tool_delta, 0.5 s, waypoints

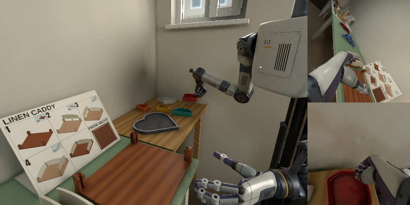R 340 408 1317, -33 92 23, 85 18 50, 0, tips 16 42 124, 21 55 126, 3 53 124, -13 48 121, -28 51 109. L 131 296 336, -78 -1 62, 62 -8 78, 96, tips 15 12 123, 21 -106 124, 4 -106 125, -13 -107 122, -28 -104 102. Base. Camera 494, -1 33 94, 100 2 0

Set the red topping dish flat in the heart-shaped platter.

R482394497521490450501t505537478i499476489m502491495r501496498l500500500 L500500500 B500500500
